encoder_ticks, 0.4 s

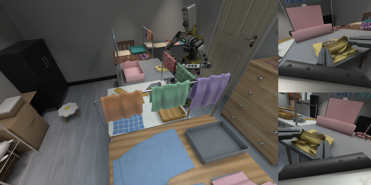R joints 30 31 -96 118 -61 -69 68, 362 11 828, 91 41 -7, 40 -81 43, 3. L joints -36 17 -15 127 -36 -2 17, 359 126 826, 93 -35 -7, -35 -85 -40, 4. Torso joints 362. Base. Camera 975 1458 1583, -12 -76 -64, -98 20 -6
2394,2404,951,3396,1358,1264,2826,3,1639,2240,1879,3488,1636,2026,2245,4,362,0,0,2048

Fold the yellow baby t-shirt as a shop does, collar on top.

2394,2404,931,3394,1346,1249,2836,4,1621,2227,1888,3484,1629,2048,2239,4,362,0,0,2048
